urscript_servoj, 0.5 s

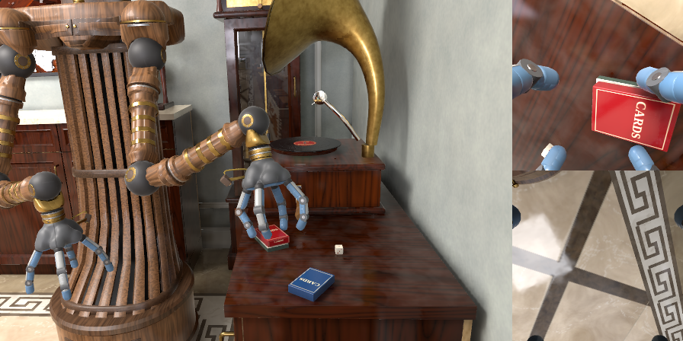R joints 33 22 -86 105 24 -98 35, 485 74 600, 4 11 -99, 91 40 8, 195, tips 0 -110 179, 109 0 179, 0 109 179, -109 0 179. L joints -1 33 63 109 -19 -105 4, 534 685 775, 31 18 -93, -22 -94 -26, 112, tips 0 66 179, 65 0 179, 0 -65 178, -65 0 179. Torso joints 248. Camera 1488 723 1197, -96 -8 -27, -7 100 -4
servoj([0.5800, 0.3809, -1.4988, 1.8283, 0.4166, -1.7175, 0.6054]) # right
rq_move(0) # right
set_thumb([0.000, -0.110, 0.179]) # right
set_index([0.109, 0.000, 0.179]) # right
set_middle([0.000, 0.109, 0.179]) # right
set_ring([-0.109, 0.000, 0.179]) # right
servoj([-0.0162, 0.5736, 1.1022, 1.9104, -0.3243, -1.8379, 0.0702]) # left
rq_move(109) # left
set_thumb([0.000, 0.066, 0.179]) # left
set_index([0.065, 0.000, 0.179]) # left
set_middle([0.000, -0.065, 0.178]) # left
set_ring([-0.065, 0.000, 0.179]) # left
set_torso([0.248])

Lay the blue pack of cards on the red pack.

servoj([0.1384, 0.6958, 0.9611, 1.7866, -0.3304, -1.9280, -0.1529]) # left
rq_move(104) # left
set_thumb([0.000, 0.068, 0.179]) # left
set_index([0.067, 0.000, 0.179]) # left
set_middle([0.000, -0.068, 0.178]) # left
set_ring([-0.068, 0.000, 0.179]) # left
